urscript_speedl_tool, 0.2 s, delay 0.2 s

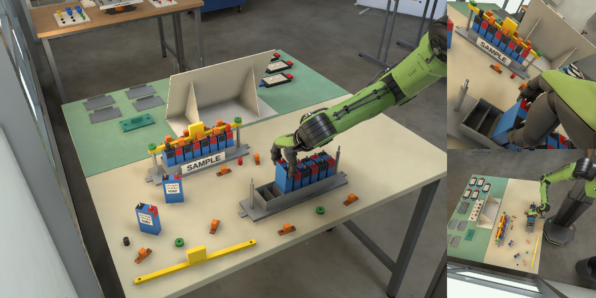R 146 748 896, -1 100 3, -44 -3 90, 50, tips 15 15 124, 24 79 125, 6 80 125, -10 43 56. Base. Camera 879, -3 60 80, 100 4 0

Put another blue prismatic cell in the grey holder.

speedl(in_tool([0.001, 0.002, 0.027, 0.02, 0.01, 0.00]), a=5)
rq_move(161)
set_thumb([0.000, 0.000, 0.000])
set_index([0.000, 0.000, 0.000])
set_middle([0.000, 0.000, 0.000])
set_ring([0.000, 0.000, 0.000])
set_base([0.000, 0.000, 0.00])
